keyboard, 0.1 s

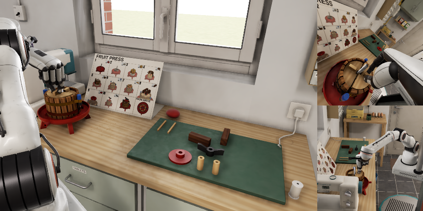R -443 395 984, 8 100 -1, 97 -8 -21, 0, tips 26 51 176, 25 80 178, 9 64 89, -15 61 79, -31 59 72. Base. Camera 582, 1 42 91, 100 -3 0

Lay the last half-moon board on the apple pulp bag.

-
